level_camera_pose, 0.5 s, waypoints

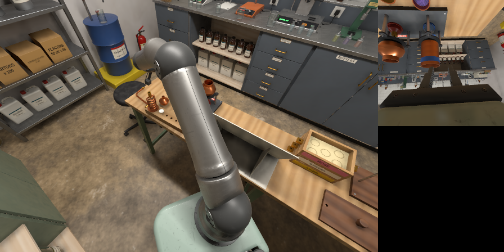R -112 504 778, 39 61 69, -87 0 50, 34. Base. Head -21 53. Camera 765, 0 80 60, 100 0 0
R472626445539561569413500550034 B500500500 E500500

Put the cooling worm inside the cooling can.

R443642423544562565417500556034
